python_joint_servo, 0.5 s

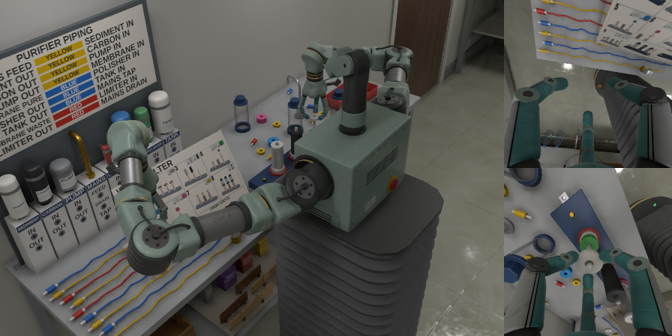R joints 84 69 -83 104 -129 113 60, 447 -415 962, 0 0 -100, -46 89 0, 38, tips 0 -25 146, 24 14 146, -24 14 146. L joints 131 79 -105 115 -126 140 -66, 346 433 1122, 1 0 -100, 64 -77 1, 69, tips 0 43 147, 37 -21 147, -37 -21 147. Torso joints 377. Base. Camera -566 963 2017, 56 -57 -60, -74 -67 -6
right.servo_j([1.470, 1.208, -1.444, 1.813, -2.244, 1.965, 1.050])
right.gripper.move(0.038)
right.move_thumb(0.000, -0.025, 0.146)
right.move_index(0.024, 0.014, 0.146)
right.move_middle(-0.024, 0.014, 0.146)
left.servo_j([2.286, 1.384, -1.837, 2.010, -2.203, 2.441, -1.152])
left.gripper.move(0.069)
left.move_thumb(0.000, 0.043, 0.147)
left.move_index(0.037, -0.021, 0.147)
left.move_middle(-0.037, -0.021, 0.147)
torso.move(0.377)
base.move(0.000, 0.000, 0.000)

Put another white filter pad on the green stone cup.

right.servo_j([1.315, 1.198, -1.439, 1.795, -2.247, 1.792, 1.129])
right.gripper.move(0.024)
right.move_thumb(0.000, -0.020, 0.144)
right.move_index(0.018, 0.009, 0.144)
right.move_middle(-0.017, 0.010, 0.144)
left.gripper.move(0.070)
left.move_index(0.037, -0.022, 0.147)
left.move_middle(-0.037, -0.022, 0.147)
